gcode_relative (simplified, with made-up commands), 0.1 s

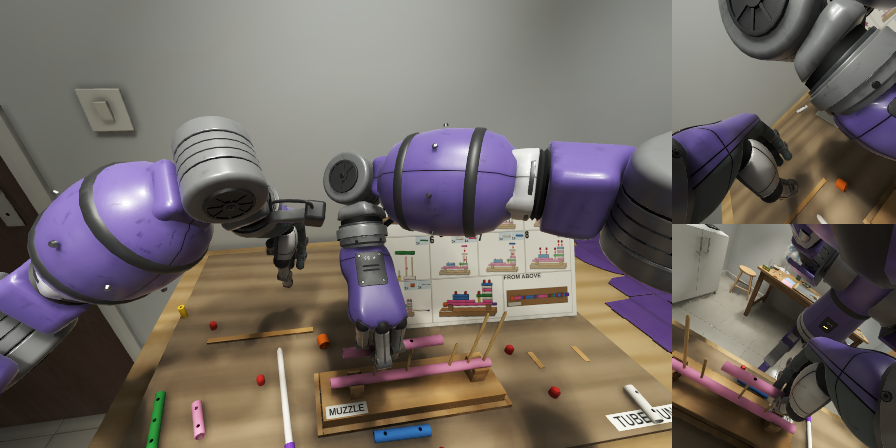R 421 -19 137, -3 -5 -100, -97 -22 4, 8, tips 15 34 124, 24 57 126, 6 58 125, -11 43 56. L 502 123 185, 0 0 -100, -100 1 0, 27, tips 15 -26 124, 23 -68 126, 6 -68 125, -10 -40 66. Base. Head 7 30. Camera 193 12 456, 86 11 -50, 13 -99 0

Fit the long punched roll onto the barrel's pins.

T1 G91 G1 X0.5 Y-0.4 Z-0.8 A0.0 B0.0 C-0.2 S0.0
T2 G91 G1 X0.0 Y0.0 Z0.0 A0.0 B0.0 C0.0 S27.1
